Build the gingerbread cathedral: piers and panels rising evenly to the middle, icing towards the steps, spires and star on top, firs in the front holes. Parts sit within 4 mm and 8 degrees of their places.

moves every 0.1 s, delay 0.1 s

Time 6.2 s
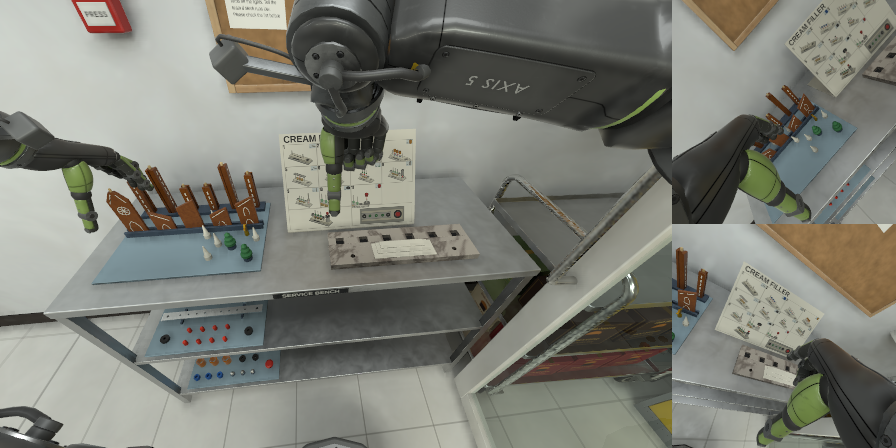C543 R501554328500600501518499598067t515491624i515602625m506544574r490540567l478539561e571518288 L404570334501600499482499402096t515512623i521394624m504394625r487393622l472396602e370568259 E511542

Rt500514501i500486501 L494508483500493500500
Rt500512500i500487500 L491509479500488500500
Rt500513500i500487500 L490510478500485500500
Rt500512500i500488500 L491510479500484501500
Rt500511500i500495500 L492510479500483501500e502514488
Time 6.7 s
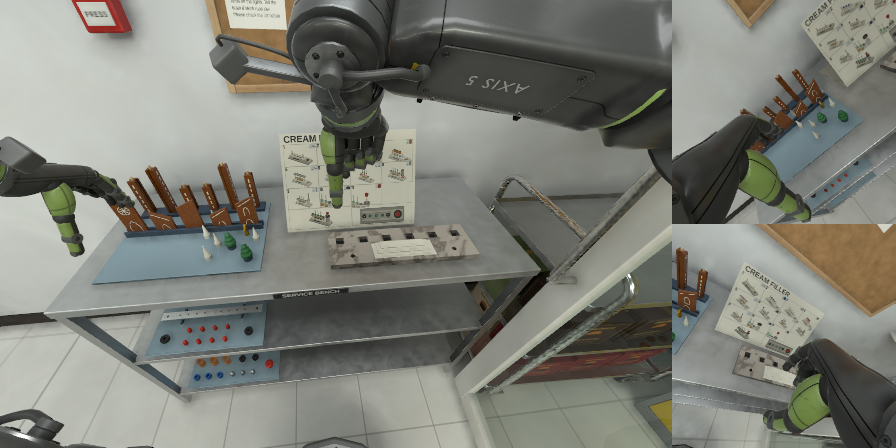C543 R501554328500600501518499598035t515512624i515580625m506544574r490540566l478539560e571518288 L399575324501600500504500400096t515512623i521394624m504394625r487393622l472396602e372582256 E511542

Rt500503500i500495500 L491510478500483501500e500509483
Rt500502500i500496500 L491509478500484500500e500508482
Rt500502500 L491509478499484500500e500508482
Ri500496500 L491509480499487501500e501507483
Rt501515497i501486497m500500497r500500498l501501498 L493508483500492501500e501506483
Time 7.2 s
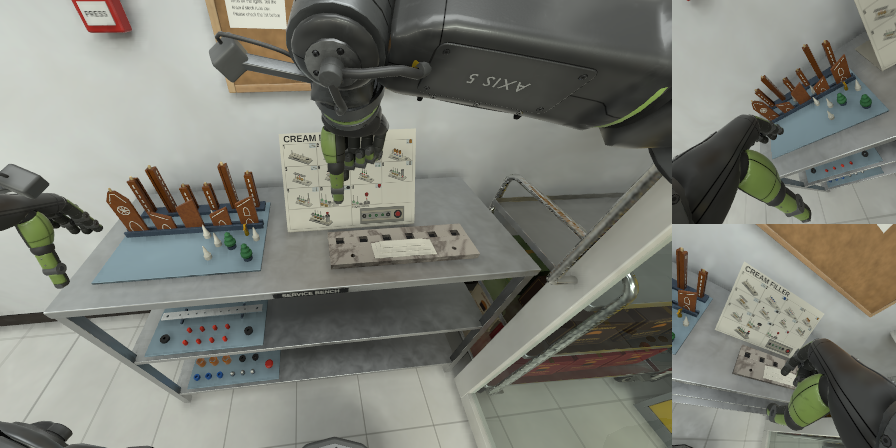C543 R501554328500600501518499598026t515518625i516574625m506544574r490540566l478539560e571518288 L394580313500600500533500406096t515512623i521394624m504394625r487393622l472396602e373587246 E511542

Rt500505499i500496499m500500499r500500499l501500500 L496506489500497500500e501503487
Rt499498500i499505500m500500501r500500501 L499503495
Ri499509502r500500501l500500501
Rt500496501
hold
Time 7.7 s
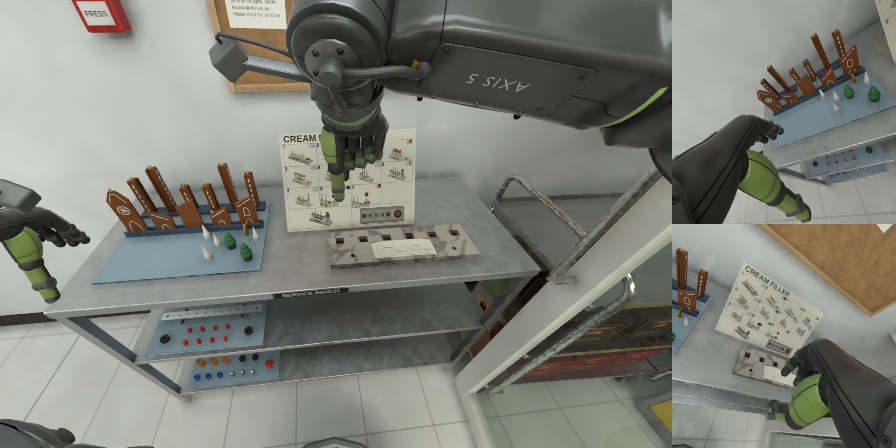C543 R501554328500600501518499598024t515520624i515575626m506544574r490540566l479539560e571518288 L392581310500600500536500407096t515512623i521394624m504394625r487393622l472396602e373588243 E511542

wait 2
R502501499 L502500499
R503502498
hold
R501501499
L501501499
hold
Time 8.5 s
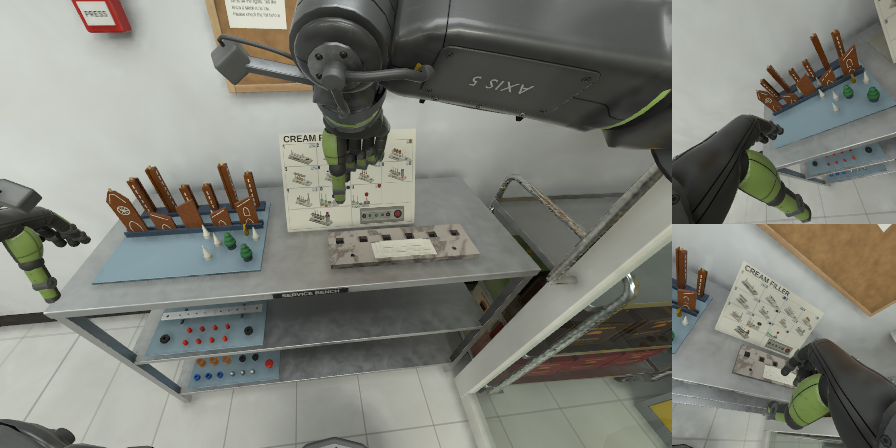C543 R501554328500600501518499598025t515520624i515575626m506544574r490540566l479539560e571518288 L393581310500600500536500407096t515512623i521394624m504394625r487393622l472396602e373588243 E511542

B503504506
B508512517
B513521529
B518529540
B523537550
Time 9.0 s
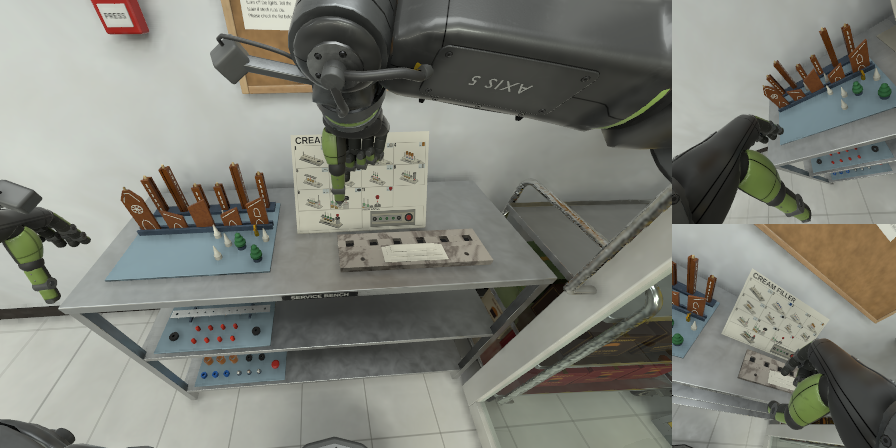C542 R501554328500600501518499598025t515520624i515575626m506544574r490540566l479539560e568518292 L392581310500600501536501407096t515512623i521394624m504394625r487393622l472396602e371588243 E511542

B527543558
B529548565
B531552571
B532556576
B533558578
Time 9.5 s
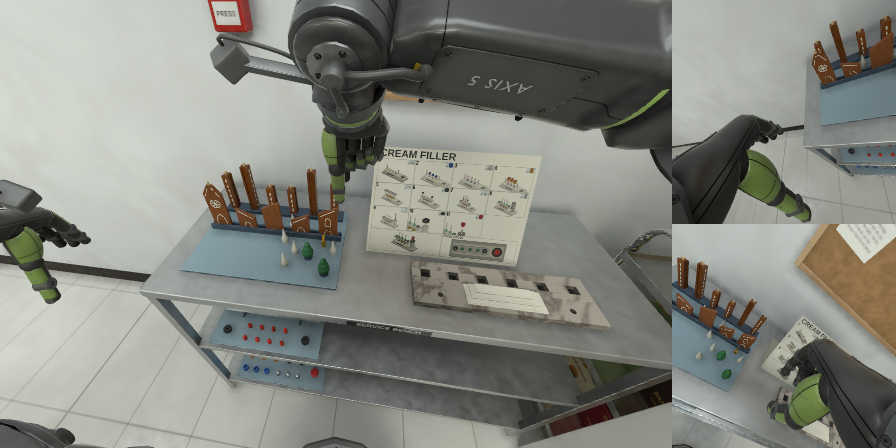C543 R501554328500600501518499598025t515520624i515575626m506544574r490540566l479539560e566518293 L392581310500600500536500407096t515512623i521394624m504394625r487393622l472396602e370588242 E511542

B533558577
B532555574
B530551570
B528547565
B526542558
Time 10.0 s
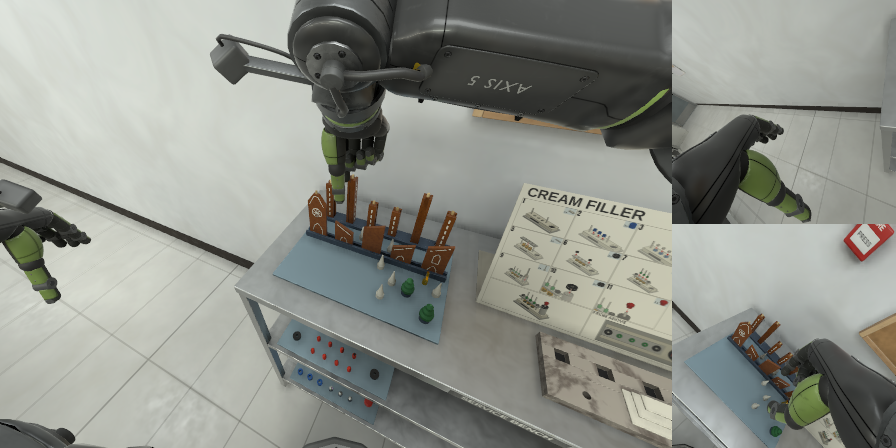C543 R501554328500600500518500598025t515520624i515575626m506544574r490540566l479539560e568518291 L393581310500600500536500407096t515512623i521394624m504394625r487393622l472396602e371588241 E511542

R502500498 B522536549
B518529540
B513521529
B508512517
hold
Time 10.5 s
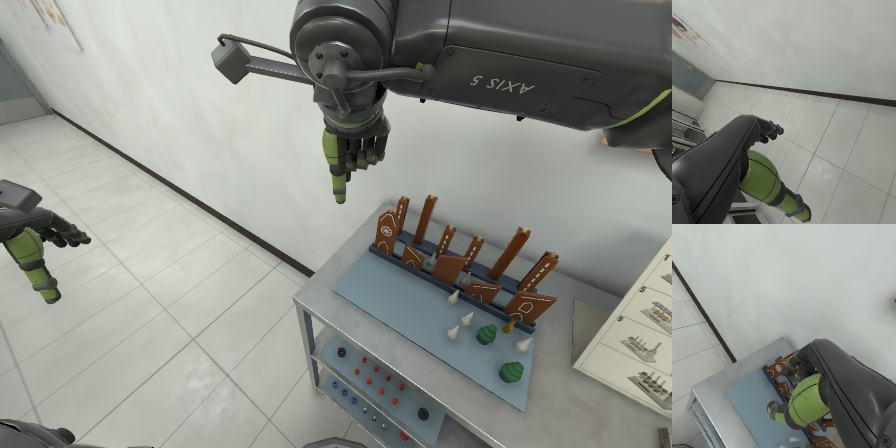C543 R502554328500600501518499598025t515520624i515575626m506544574r490540566l479539560e572518288 L393581309500600500536500407096t515512623i521394624m504394625r487393622l472396602e374588242 E511542

hold
hold
hold
hold
hold
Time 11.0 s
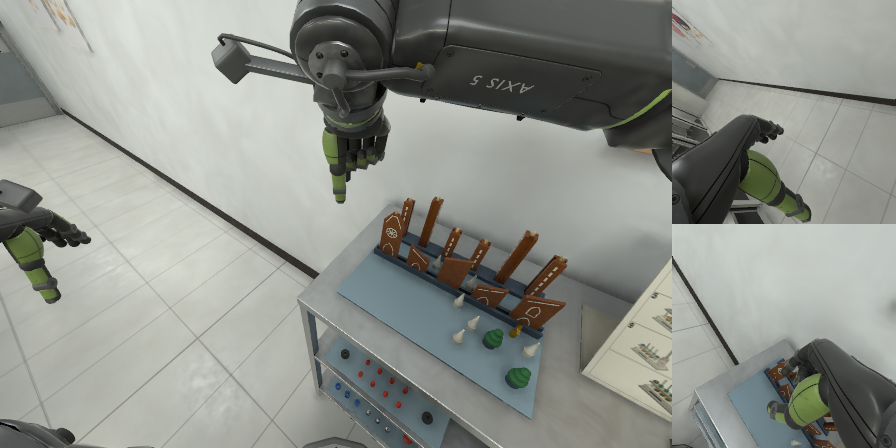C543 R501554328500600501518499598025t515520624i515575626m506544574r490540566l479539560e571518288 L393581310500600500536500407096t515512623i521394624m504394625r487393622l472396602e373588243 E511542

hold
hold
E496500
E480501
E451503
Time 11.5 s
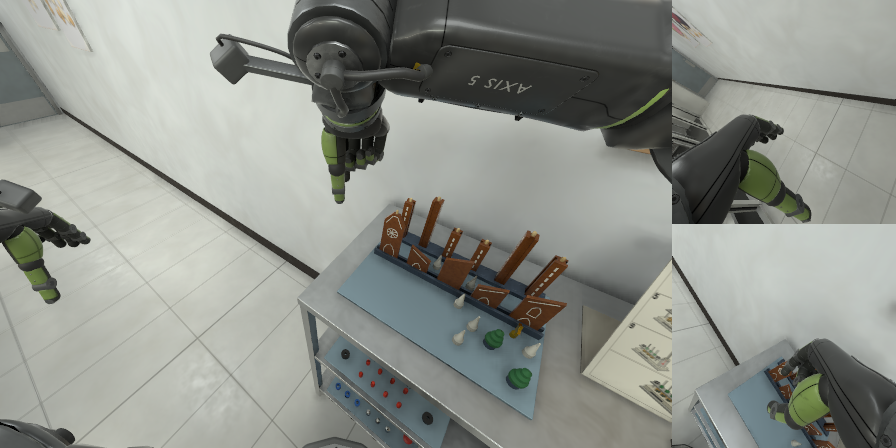C543 R500554328500600501517499598025t515520624i515575626m506544574r490540566l479539560e571518289 L392581309500600500537500407096t515512623i521394624m504394625r487393622l472396602e373588242 E510542

E418505
E388506
E367507
E358508
E362508
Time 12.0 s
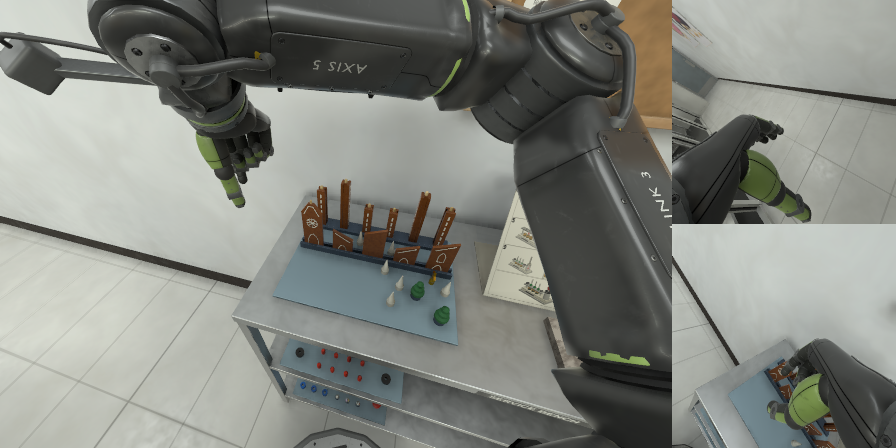C544 R450553315500600501466499594025t515520624i515575626m506544574r490540566l479539560e530517317 L365580245500600500578500437096t515512623i521394624m504394625r487393622l472396602e382587178 E481544

E378507
E405505
E441503
hold
hold
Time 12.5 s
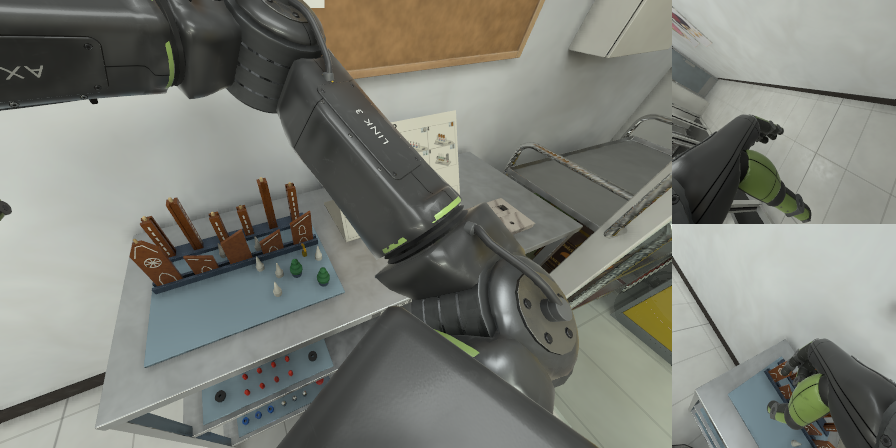C546 R410552277499600500422499562025t515520624i515575626m506544574r490540566l479539560e478516320 L376580172500600500599500488096t515512623i521394624m504394625r487393622l472396602e426587124 E449546

hold
hold
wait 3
R501501500499500500500
R502502499497500500500
R503504497494501500500e503501504
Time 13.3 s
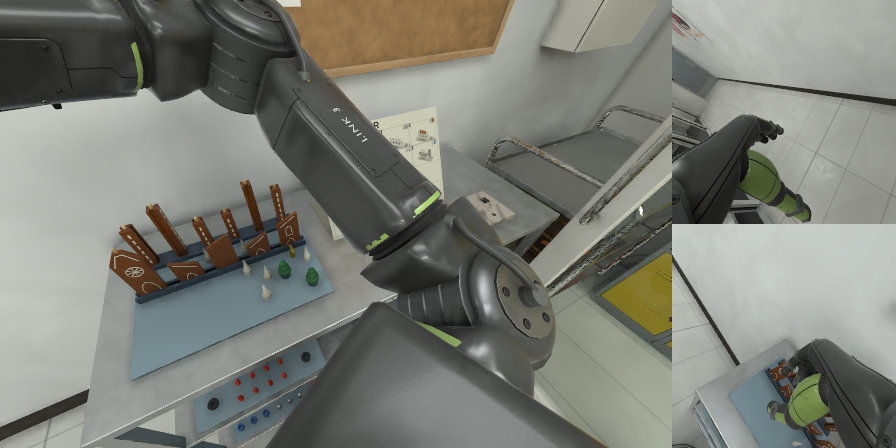C546 R409553274499600498420501561025t515520624i515575626m506544574r490540566l479539560e476517320 L377580170500600500599500490096t515512623i521394624m504394625r487393622l472396602e428587122 E448546

R503505495490502500500e505500505
R504506493486503500500e506502508
R506506490482504499500e507504510
R507505487479506499500e509504512
R508503485475508498500e511505514
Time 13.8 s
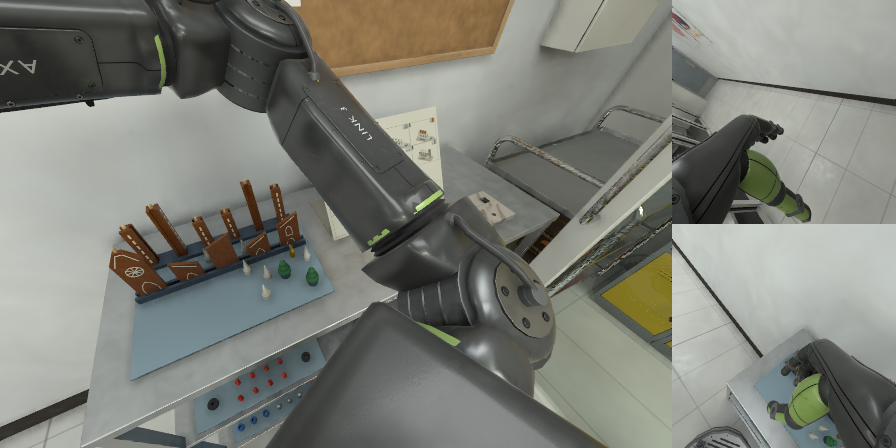C546 R412555268500595470425519563025t515520624i515575626m506544574r490540566l479539560e480518324 L377580170500600500599500490096t515512623i521394624m504394625r487393622l472396602e428587122 E448546

R510501483471509497500e512506515
R511497482467511496500e515507517
R511492482464514494500e516508518
R510485482461516492500e518509518
R509478484458519490500e520510519
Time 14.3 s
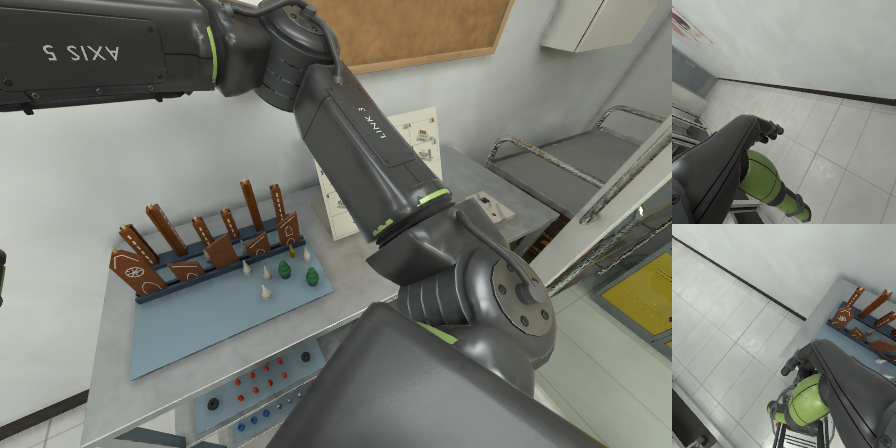C546 R416550256494560420443564552025t515520624i515575626m506544574r490540566l479539560e488522333 L377580170500600500599500490096t515512623i521394624m504394625r487393622l472396602e428587122 E448546

R508472489455521487500e522512519
R506465496451522484500e524513519
R503460505449524481500e526514519
R499457516447525478500e528514518
R496458527445525476500e530515517
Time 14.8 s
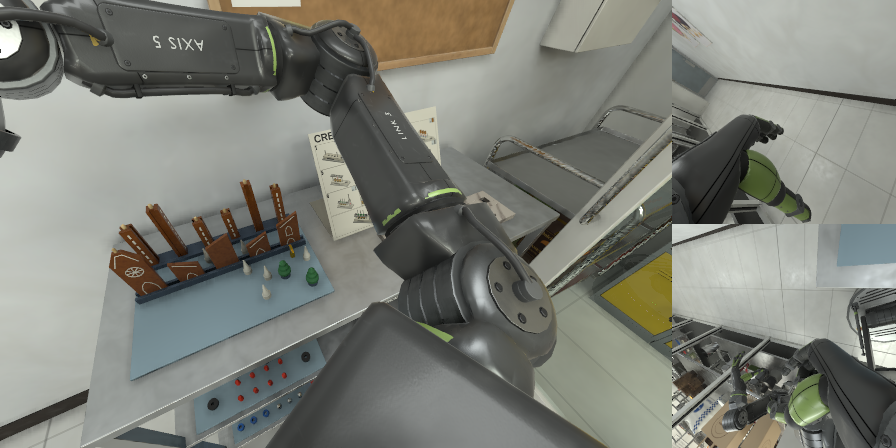C546 R417527255459482411483598488025t515520624i515575626m506544574r490540566l479539560e501528343 L377580170500600500599500490096t515512623i521394624m504394625r487393622l472396602e428587122 E448546

R493461539444525474500e530516515
R491466551442525472500e531517514
R491475563439524470500e532518512
R493486572438524471500
R496499577438524471500
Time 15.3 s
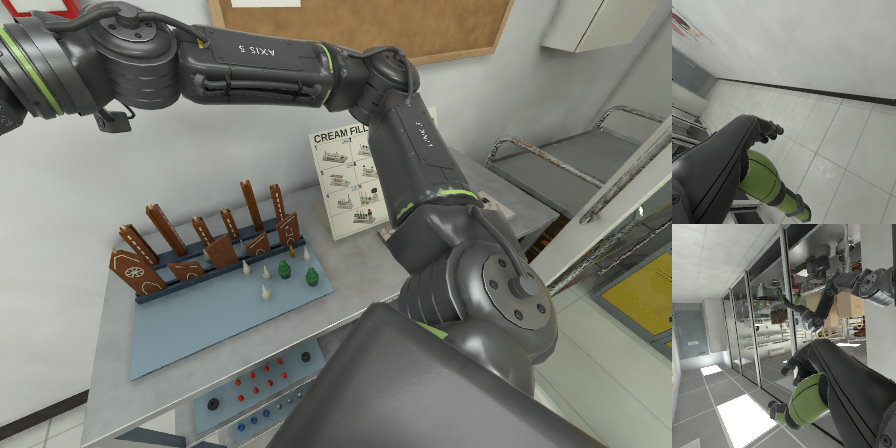C546 R410510287411457487497536407025t515520624i515575626m506544574r490540566l479539560e519536350 L377580170500600500599500490096t515512623i521394624m504394625r487393622l472396602e428587122 E448546

R499510578437524473500
R503520574440524476500
R507527568445525478500
R511529559451525481500
R515531550456525484500
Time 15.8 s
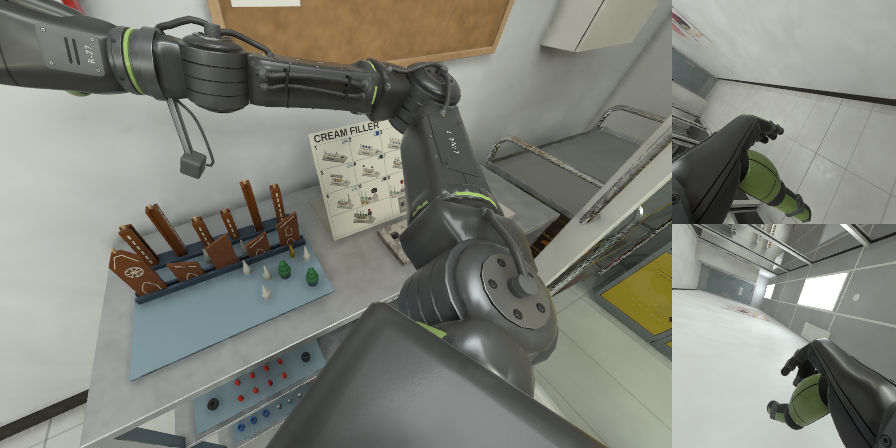C546 R412523328413522545451447431025t515520624i515575626m506544574r490540566l479539560e534540352 L377580170500600500599500490096t515512623i521394624m504394625r487393622l472396602e428587122 E448546

R519534544459526485500e514496498
R524536537462526485500e514493497
R529536531465525486500e513495497
R532538525467525487500e512496497
R534536519471525487500e510495497
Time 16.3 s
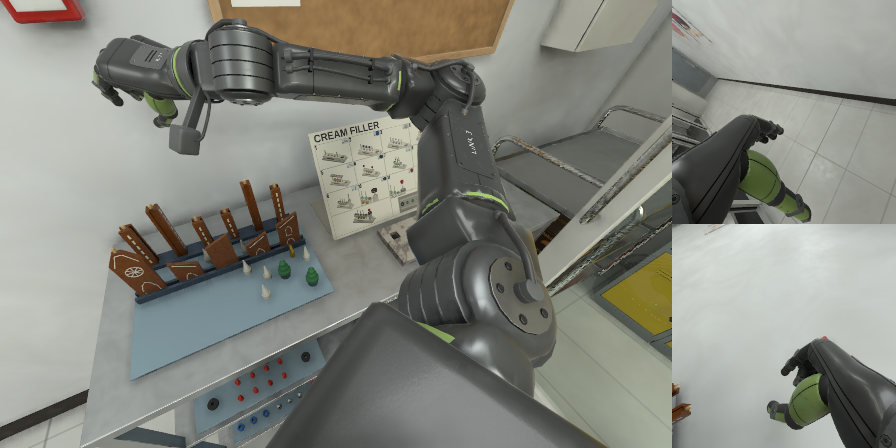C546 R427544348449575543419441507025t515520624i515575626m506544574r490540566l479539560e542538350 L377580170500600500599500490096t515512623i521394624m504394625r487393622l472396602e428587122 E448546

R536534513474524487500e508496497
R536532509476523488500e509498498
R535528505479521489500e508499498
R534525502482519489500e507499498
R532521499485517490500e506497497
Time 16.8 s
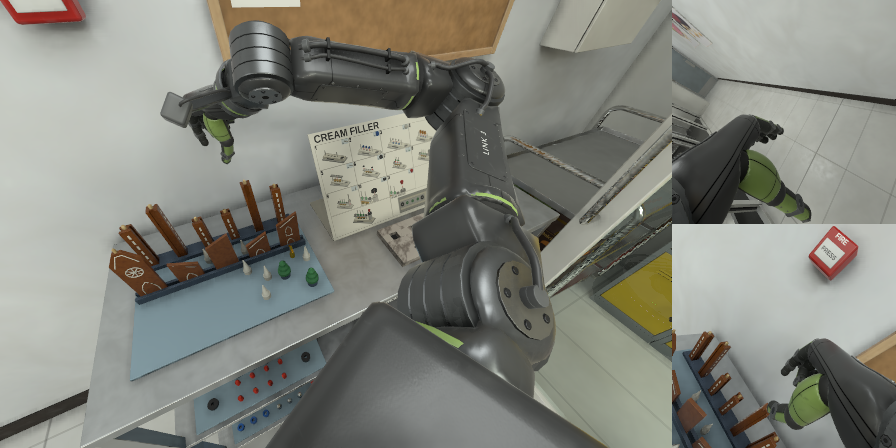C546 R447561351481596519425474560025t515520624i515575626m506544574r490540566l479539560e547538349 L377580170500600500599500490096t515512623i521394624m504394625r487393622l472396602e428587122 E448546

R529517498487516491500
R525514497490513492500
R520511497492510493500
R516509498493509494500
R512506498495506495500
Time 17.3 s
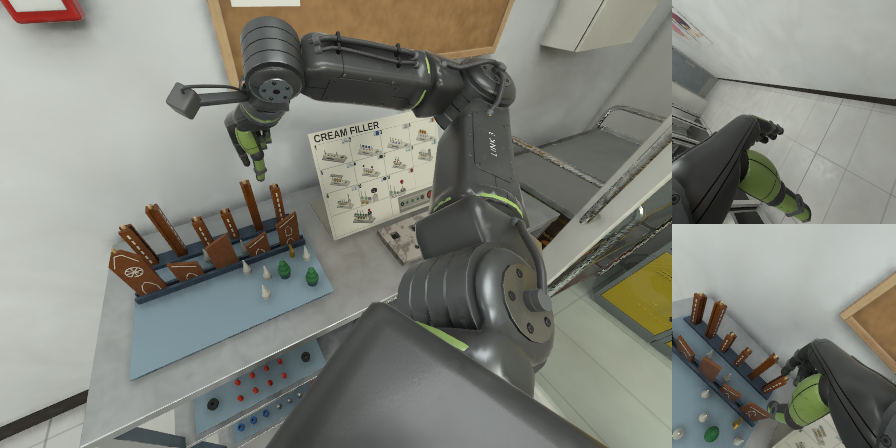C546 R461568349497600502439496579025t515520624i515575626m506544574r490540566l479539560e549538348 L377579170500600500599500490096t515512623i521394624m504394625r487393622l472396602e428587122 E448546

R508504499497503497500
R504502500499502499500
hold
hold
hold
hold
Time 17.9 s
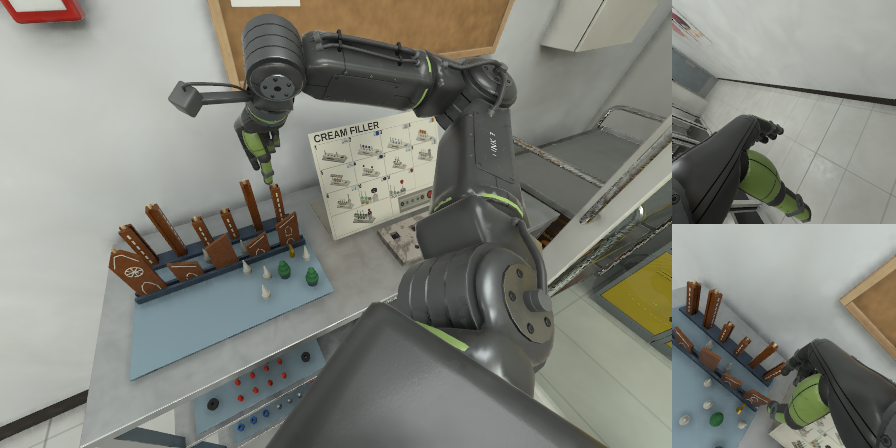C546 R463569349500600500442500582025t515520624i515575626m506544574r490540566l479539560e550538348 L377579170500600500599500490096t515512623i521394624m504394625r487393622l472396602e428587122 E448546

hold
R499502499
hold
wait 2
R496498502t500501500i500499500
R491496505
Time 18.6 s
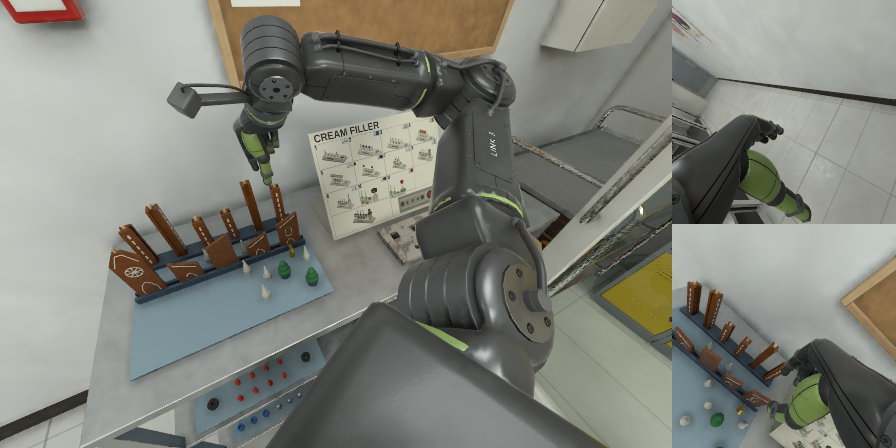C546 R462569349500600500442500582025t515520624i515575626m506544574r490540566l479539560e549537348 L377579170500600500599500490096t515512623i521394624m504394625r487393622l472396602e428587122 E448546

R483505509501501499500
R476518513502502497500
R469529515503503496500e468495505
R465534517503504495500e460495504
R464535518504505495500e456499503
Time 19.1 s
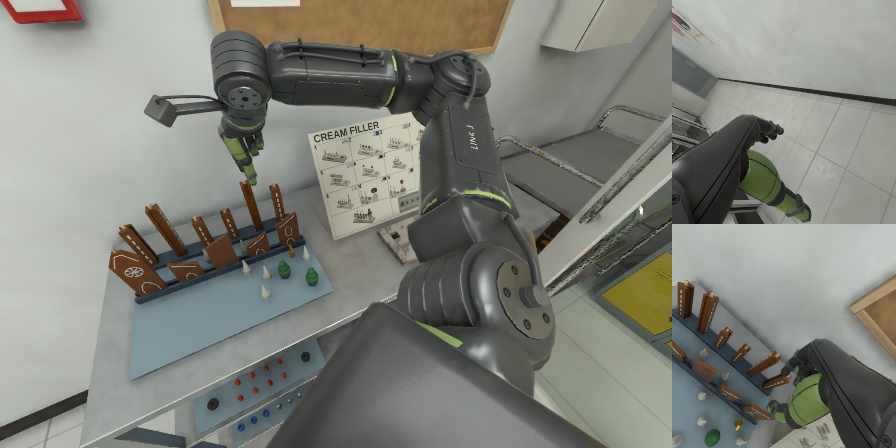C546 R450577355505600503445500583023t515520624i515574626m506544574r490540566l479539560e533535350 L377579170500600500599500490096t515512623i521394624m504394625r487393622l472396602e428587122 E448546

R464536518504505495500e454504501
R464537518504505495500e452506498
R465537517504505495500
R469535515503504496500
R475534513503503497500
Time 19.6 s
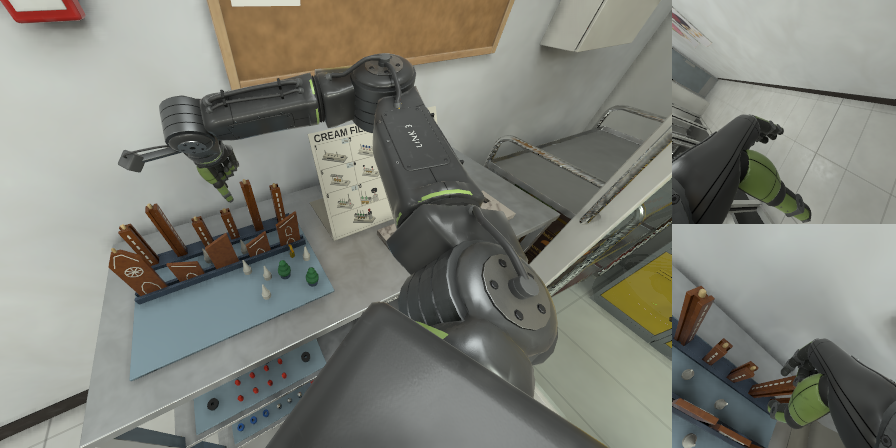C546 R431596365516598508453501588023t515520624i515574626m506544574r490540566l479539560e508539349 L377579170500600500599500490096t515512623i521394624m504394625r487393622l472396602e428587122 E448546

R485528508502502499500
R494520504501501500500
R499511502
R500504501
hold
